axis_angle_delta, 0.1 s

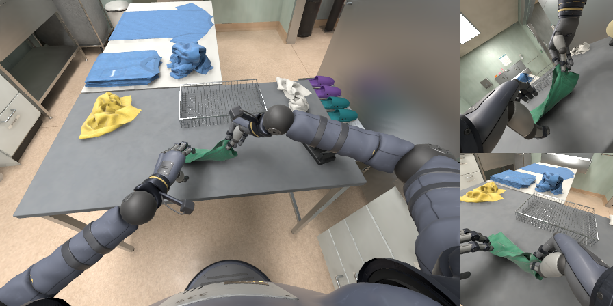R 521 -42 932, -14 47 -87, 99 10 -11, 0, tips 15 39 125, 20 53 126, 4 50 125, -13 47 122, -27 49 109. L 467 91 913, 49 -22 -84, -80 27 -53, 72, tips 15 -3 124, 21 -90 125, 4 -90 125, -13 -91 122, -28 -93 108. Base. Head -6 54. Camera 123 -7 1438, 58 -6 -81, -10 -99 0

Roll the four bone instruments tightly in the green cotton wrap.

right position: 0.1 0.0 0.3; rotation: 0.99 -0.04 0.11 0.3; thumb: 0.3 2.7 -1.2; index: 0.0 -1.6 -0.6; middle: 0.0 -0.6 -0.3; ring: 0.0 0.0 0.0; little: 0.0 0.0 0.0
left position: 0.9 -0.3 0.3; rotation: 0.37 0.73 0.58 2.6; gripper: 7.2; thumb: 0.0 0.0 0.0; index: 0.0 0.0 0.0; middle: 0.0 0.0 0.0; ring: 0.0 0.0 0.0; little: 0.0 0.0 0.0
base: 0.0 0.0 0.0
head: -0.2 0.0
